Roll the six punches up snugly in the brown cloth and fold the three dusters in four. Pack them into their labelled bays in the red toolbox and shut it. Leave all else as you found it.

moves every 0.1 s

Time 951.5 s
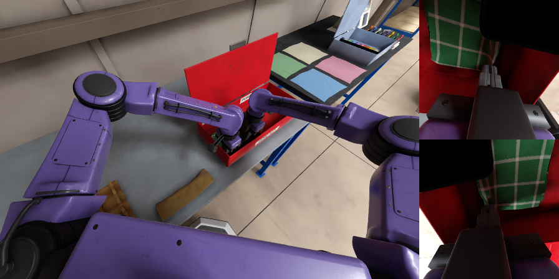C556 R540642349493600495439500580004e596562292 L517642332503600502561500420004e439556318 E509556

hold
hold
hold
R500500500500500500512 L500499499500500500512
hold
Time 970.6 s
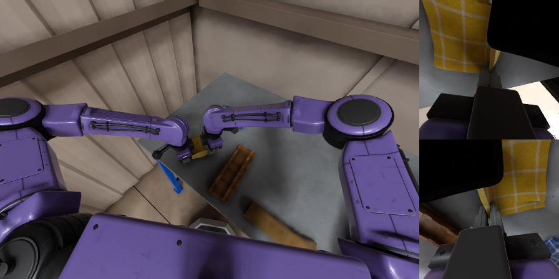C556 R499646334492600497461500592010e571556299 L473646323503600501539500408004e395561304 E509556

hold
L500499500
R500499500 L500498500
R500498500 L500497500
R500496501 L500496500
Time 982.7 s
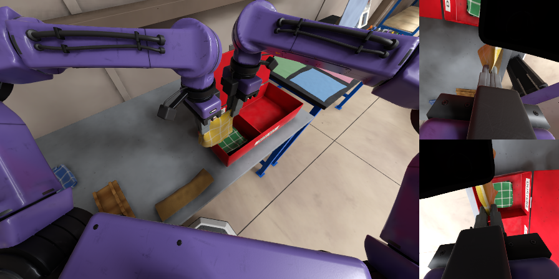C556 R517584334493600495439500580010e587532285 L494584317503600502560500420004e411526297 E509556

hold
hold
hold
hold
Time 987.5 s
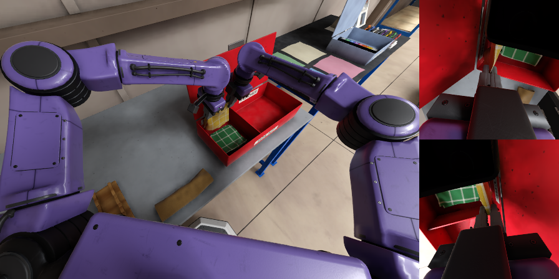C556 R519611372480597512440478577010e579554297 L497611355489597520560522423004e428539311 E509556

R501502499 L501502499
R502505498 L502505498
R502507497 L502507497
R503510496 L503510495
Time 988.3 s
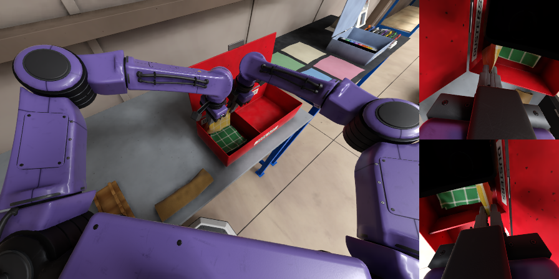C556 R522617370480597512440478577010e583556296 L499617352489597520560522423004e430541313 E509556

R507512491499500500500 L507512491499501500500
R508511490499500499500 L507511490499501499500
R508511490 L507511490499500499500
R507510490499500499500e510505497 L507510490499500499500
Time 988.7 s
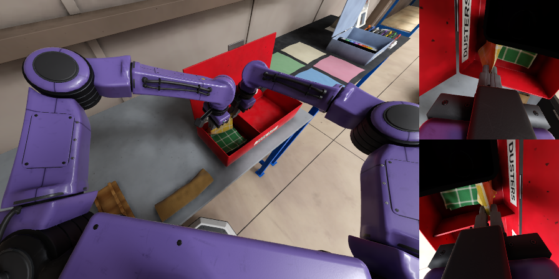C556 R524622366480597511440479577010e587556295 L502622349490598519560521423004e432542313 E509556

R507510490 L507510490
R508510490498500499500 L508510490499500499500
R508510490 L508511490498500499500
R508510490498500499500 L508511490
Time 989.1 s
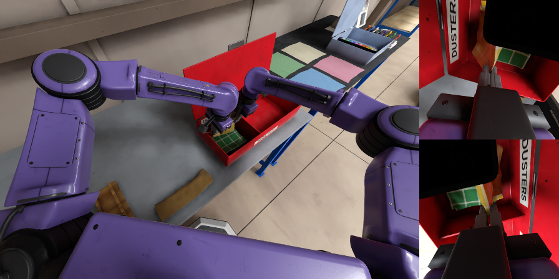C556 R527625363481598510440481577010e591558294 L505625345491598517560519423004e434543314 E509556

R507511490498500499500 L507511490498500499500
R507511490498500498500 L507511490498500498500e503508503
R507511491498500498500 L507511490e502509503
R507511491498500498500 L507511491498500498500
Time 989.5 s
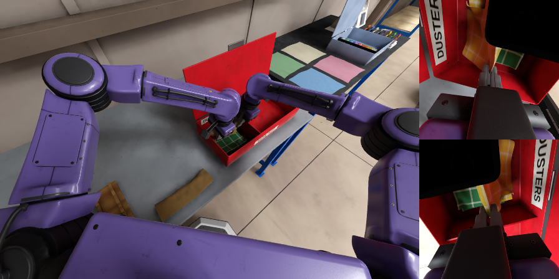C556 R530629359483598508439484578010e593558293 L508629342493599515561516422004e435546315 E509556

R507511490498500498500 L507511491498500498500
R508512490497500498500 L508511491497500498500
R508512490497500498500 L508511490497500498500
R507512491497500498500 L507511490497500498500
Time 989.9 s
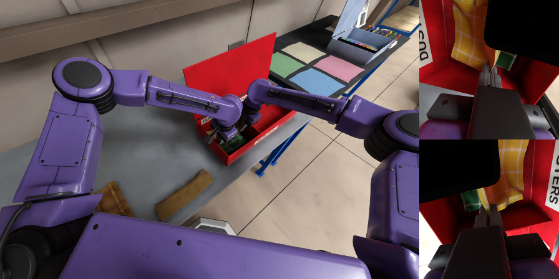C556 R533633355486599504439488578010e595559292 L511633338495599512561512422004e437548316 E509556

R507511491497500498500 L507512490497500497500
R507511491496500497500 L507512490497500497500
R507511491495500497500 L507512491496501496500
R506510492495500496500 L506510492495501496500
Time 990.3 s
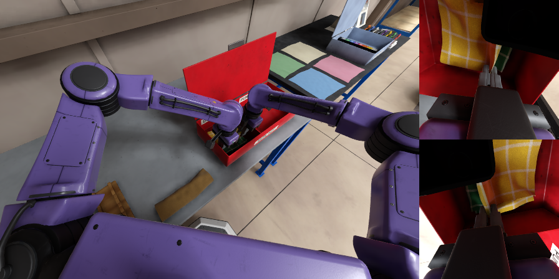C556 R535638352489599500439493579010e595560292 L513638335498600508561507421004e438550317 E509556

R505509493496500496500 L505508494495500496500
R503506495497500497500 L503505496
R502504497497500498500 L502503497498500498500
L501502498
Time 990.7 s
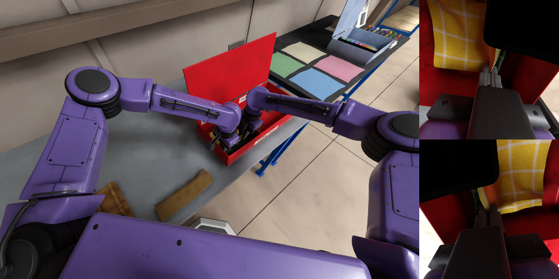C556 R537640350493600495439499579010e594560293 L515640333502600503561501421004e437553317 E509556

R501501499
hold
hold
hold
R500499500500500500510 L500500500500500500512
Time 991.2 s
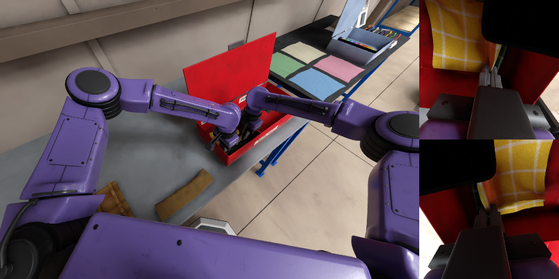C556 R537641350493600494439500579010e594560293 L515641333503600502561500421004e437553317 E509556

hold
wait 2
R500500499 L500499499
hold
R501500499 L501499499
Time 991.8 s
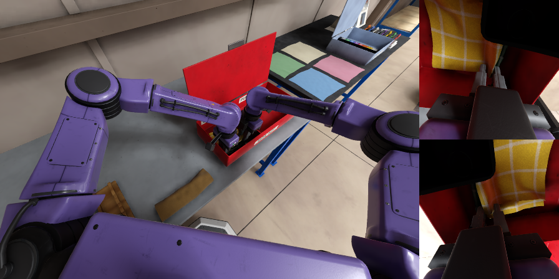C556 R537640350493600494439500579020e594560293 L515640333503600502561500421016e437553317 E509556

R501500499 L501500499e500503501
R501500498e504502498 L502500498e500503501
R502500497 L502500497
R503500496 L503500496
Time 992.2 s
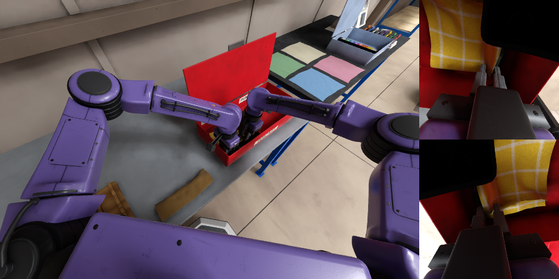C556 R538641349493600494439500579020e595561292 L515641332503600502561500421016e437554318 E509556

R504499495 L504500494
R505500494 L505500493
R505500493 L505500493
R505500493 L505500494
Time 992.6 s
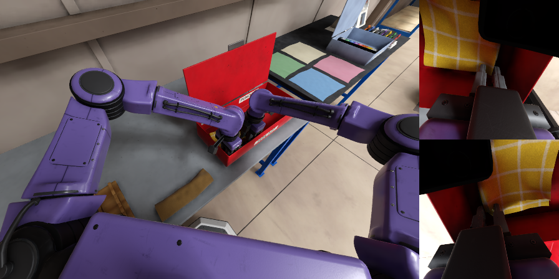C556 R540641347493600494439500579020e597560291 L517641330503600502561500421016e439554318 E509556

R505500493 L505500494
R504497495 L504497495
R503493497 L502493496
R501489499 L501488498
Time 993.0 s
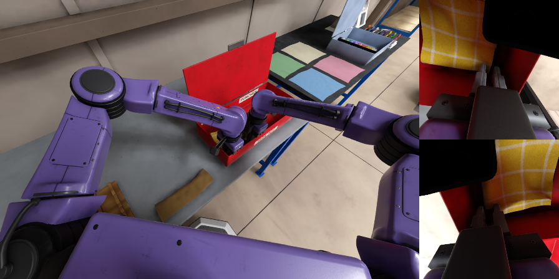C556 R541639345493600494439500579020e599559290 L518639328503600502561500421016e440553317 E509556

R500486499 L500486499
R500484499 L500484500e497494498
R500484499 L500484500e497494498
R500484500 L500484500e497494498
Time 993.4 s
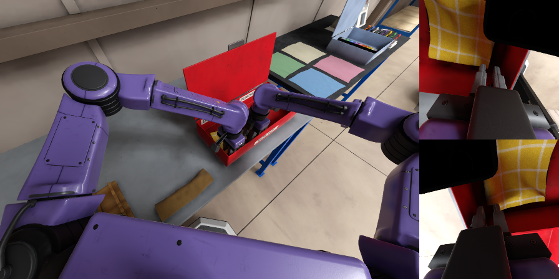C556 R541633345493600495439500579020e600556289 L519633328503600502561500421016e439550317 E509556

R499484500500500500500 L500484500e498493498
R499481501 L500482500
R499476501 L499477501
R499472502 L498472502
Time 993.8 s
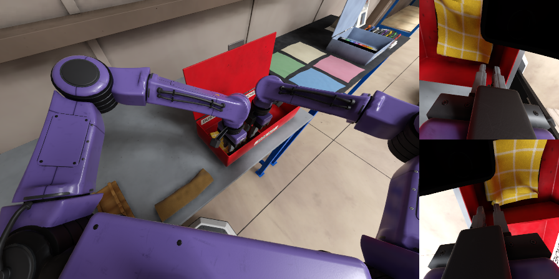C556 R541627345493600495439500579020e600553288 L518627328503600502561500421016e438547315 E509556

R497470503e498489498 L497469503
R496469504e496490499 L496469504e493488495
R495469505 L496469505e493491496
R495470506 L496470506e494490495
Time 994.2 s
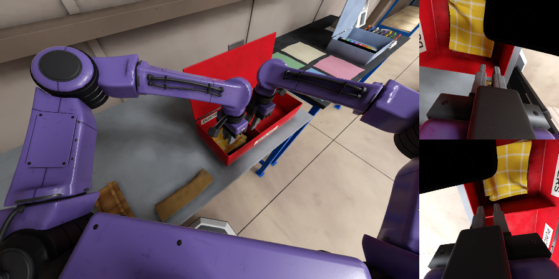C556 R539615347493600495439500579020e598549287 L517614330503600503561500421016e435542314 E509556

R495471506 L496471506e495488494
R497475505 L496475505e496489495
R497481503 L497481503
R499489502 L498489502
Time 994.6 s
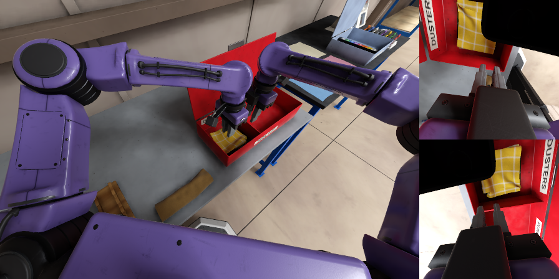C556 R538606349493600495439500579020e596545287 L516606331503600503561500421016e433538312 E509556

R499495501
L500499501
hold
hold
hold
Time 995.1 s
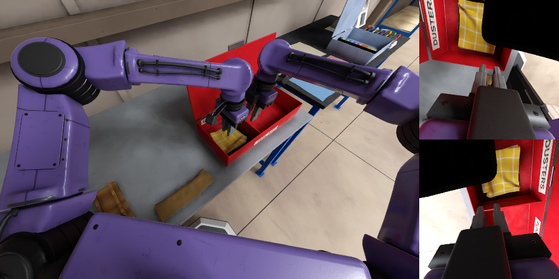C556 R538606349493600495439500579020e595544287 L516606332503600502561500421016e433537311 E509556

R498500498500500500530 L498500498500500500534
R496500497 L496500496
R492500493 L492500493
R488500490500499500500 L488500489500499500500
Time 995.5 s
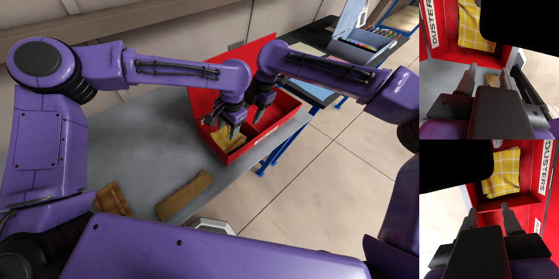C556 R537606348493600495439500579050e595544287 L514606330503600502561500421050e432537311 E509556

R483500485 L482500484
R478500482 L478499481500499500500
R475500479500499500500 L475500478e474498493
R473500478 L474500476500499500500e473499492
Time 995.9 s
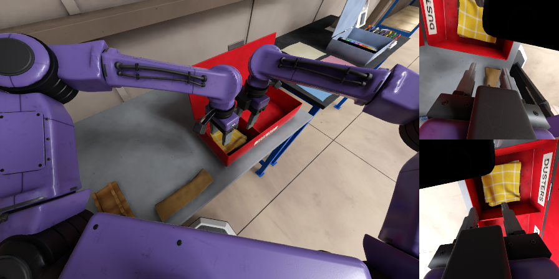C556 R529606342493600495438500578050e594542287 L507606324503600503562500422050e424535309 E509556

R474499478500499500500 L474500476499499501500
R476500480500499500500 L476499478499498501500
R480500483 L479499482
R484500486500499500500e495499502 L483500485
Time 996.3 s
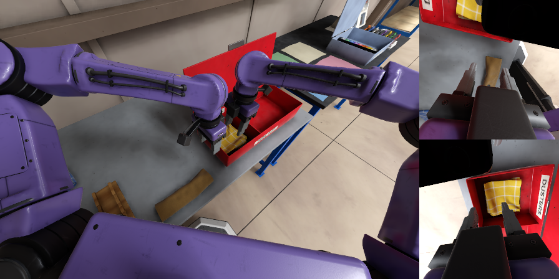C556 R521606334494600495437500577050e591539287 L498605316503600502564500423050e415534305 E509556

R489500490 L488500490
R493500494 L493500494500500500500
R496500497 L497500497
hold
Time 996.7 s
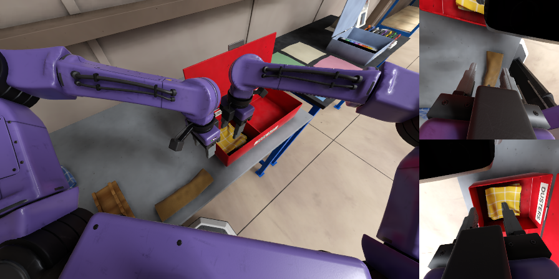C556 R517605331494600495436500577050e590539288 L495605313503600503564500423050e411534303 E509556

hold
L500500500
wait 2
B500500504
B500500511
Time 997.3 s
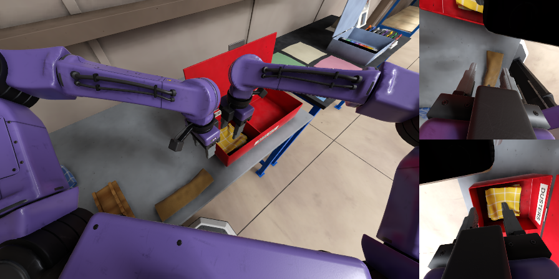C556 R517606331493600495436500577050e590539287 L495605313503600502564500423050e412534303 E509556

B500500520
B500500528
B500500537
R499500500 L499500500 B500500544
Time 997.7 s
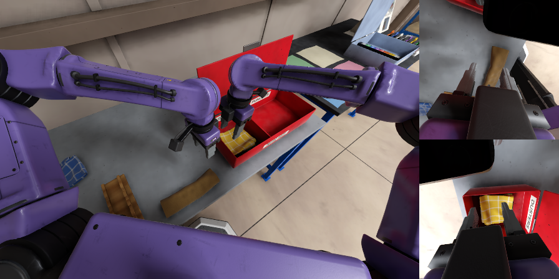C556 R517606331493600495436500577050e590539288 L495605313503600502564500423050e411534303 E509556

R499500500500499500500 B500500551
L499500500 B500500558
R499499500 B500500564
L499500500500499500500 B500500569
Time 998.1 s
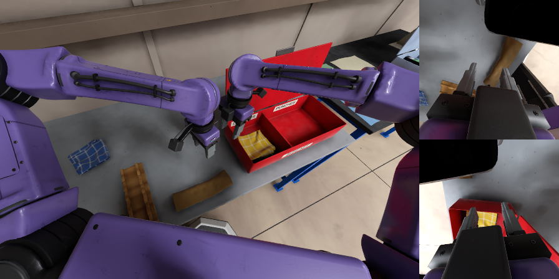C556 R517605331493600495436500577050e591539285 L495606313503600502564500423050e413534305 E509556

B500500574
R499500500 L499499499 B500500578
B500500581
B500500584
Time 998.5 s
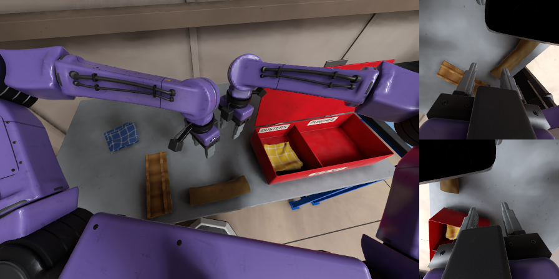C556 R517605331493600495436500577050e589539288 L494605313503600502565500424050e411533303 E509556

B500500586
B500500587
B500500586
B500500586
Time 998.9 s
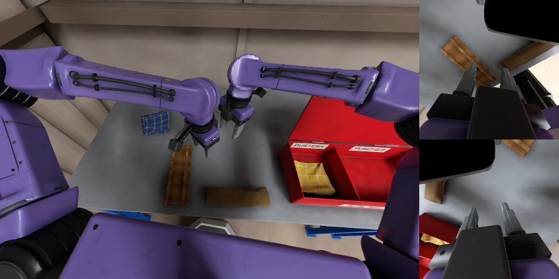C556 R517606331494600495436500577050e591539285 L494605313503600502564500424050e414533305 E509556

B500500584
B500500582
B500500578
B500500574
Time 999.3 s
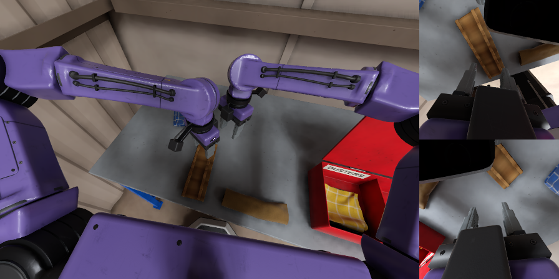C556 R517605331494600495436500577050e591539285 L494605313503600502564500424050e414534305 E509556

B500500569
B500500564
B500500558
L501500500 B500500551
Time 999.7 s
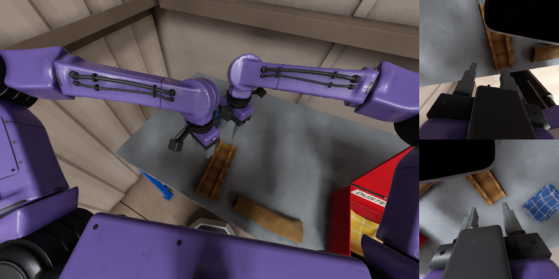C556 R517605331494600495436500577050e591539286 L494605313503600502564500424050e413534304 E509556

R501500500 B500500543
B500500536
B500500528
R501500499 B500500520
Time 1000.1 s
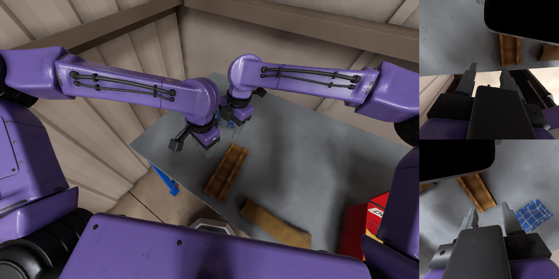C556 R517606331494600495436500577050e590539287 L495605313503600502564500424050e412534304 E509556

L501500500 B500500511
R502499499 L501500500500501500500 B503500504
B513500500
R501500501 B528500499
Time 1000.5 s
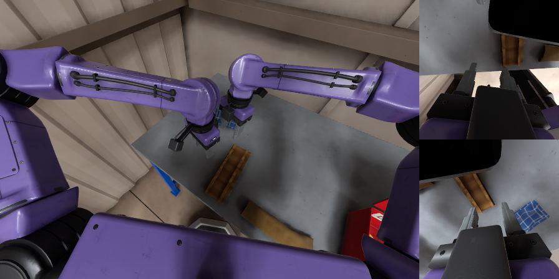C556 R517605332494600495436500577050e590539289 L495605313503600503564500423050e412534304 E509556

B543500500
B552500500
B554500500
B549500499
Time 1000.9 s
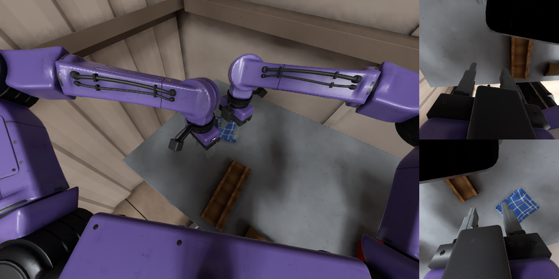C556 R517606331493600494436500577050e590539287 L495606312503600502564500423050e411533302 E509556

B538500500
L500498495 B522500500
hold
hold
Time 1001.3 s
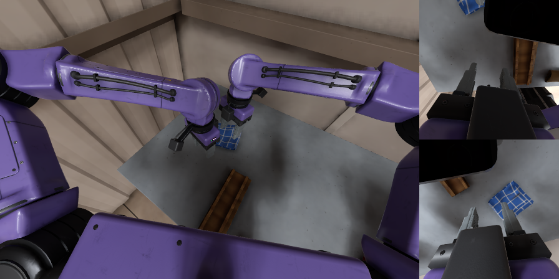C556 R517606331493600494436500577050e590539287 L495606313503600502564500423050e411534302 E509556

hold
R500500500500501500500
R501501502
R501501502
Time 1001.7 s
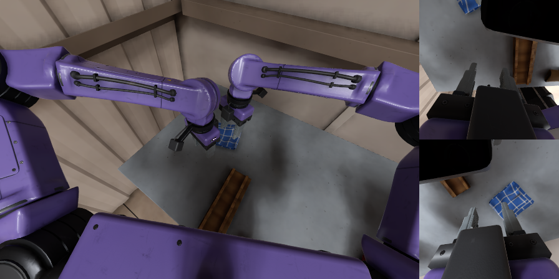C556 R517606331493600495436500577050e590539288 L495605313503600502564500423050e411534303 E509556

hold
hold
hold
hold
